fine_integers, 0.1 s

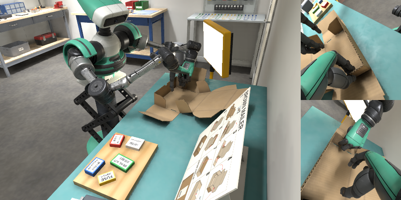R 551 -24 99, 2 -4 -100, 20 98 -3, 59, tips 15 5 124, 23 79 125, 7 80 125, -10 40 66, -21 39 60. L 519 120 38, -4 20 -98, 3 98 20, 0, tips 14 -39 124, 24 -50 125, 6 -51 124, -10 -43 56, -22 -42 51. Base. Camera 972 -897 616, -48 70 -53, 84 54 -5
55145,-2377,9928,3137,30979,-576,5937,1515,532,12428,2325,7894,12529,659,8044,12514,-973,3976,6597,-2107,3920,5959,51865,12037,3845,-466,-30857,-3053,0,1379,-3864,12408,2422,-4956,12525,617,-5085,12354,-995,-4331,5582,-2158,-4185,5067,0,0,0

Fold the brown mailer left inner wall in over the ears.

56356,-3886,11248,2655,30868,-1158,3973,1515,1757,12429,2325,7202,12532,653,7209,12508,-1001,4049,6626,-2083,3922,5955,51782,12247,2514,-551,-30822,-3205,0,2041,-8141,9739,1661,-2817,11348,433,-3491,11297,-1009,-4355,5563,-2118,-4185,5056,-3,5,0
